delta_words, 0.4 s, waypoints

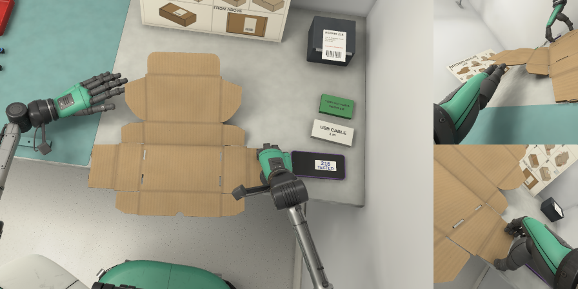R 148 1012 294, 0 100 1, -8 -1 100, 70, tips 15 4 124, 21 90 125, 4 90 125, -13 90 122, -28 90 109. L -276 1019 479, 58 77 26, -70 63 -33, 29, tips 55 -104 75, 27 -143 96, 5 -153 102, -18 -145 97, -39 -121 88. Base. Camera 1829, 2 94 34, 100 -3 0

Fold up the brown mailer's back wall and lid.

R down 13 near 5 tipaway 0 open 3t501497500i500500500m500498502r500500500l500501499 L right 1 away 1 tipaway 0 open 1t500500500i500500500m500500500r500500500l499498497 B500500500
